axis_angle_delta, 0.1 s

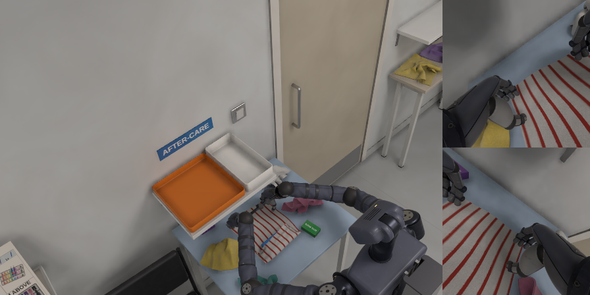R 671 -30 40, -5 9 -99, 100 0 -5, 43, tips 15 18 124, 21 76 125, 4 76 125, -13 77 122, -27 78 109. L 676 155 40, -5 -9 -99, -100 0 5, 44, tips 15 -17 125, 21 -76 125, 4 -76 125, -12 -77 122, -28 -78 109. Base. Camera -274 777 1763, 60 -37 -71, -63 -77 -13

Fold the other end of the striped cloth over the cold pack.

right position: 2.9 -0.3 -1.0; rotation: -0.08 -1.00 0.00 2.9; gripper: 4.4; thumb: 0.0 0.0 0.0; index: 0.0 0.0 0.0; ring: 0.0 0.0 0.0; little: 0.0 0.0 0.0
left position: 2.9 -0.3 -1.0; rotation: -0.08 -1.00 0.00 2.9; gripper: 4.4; thumb: 0.0 0.0 0.0; index: 0.0 0.0 0.0; middle: 0.0 0.0 0.0; ring: 0.0 0.0 0.0; little: 0.0 0.0 0.0
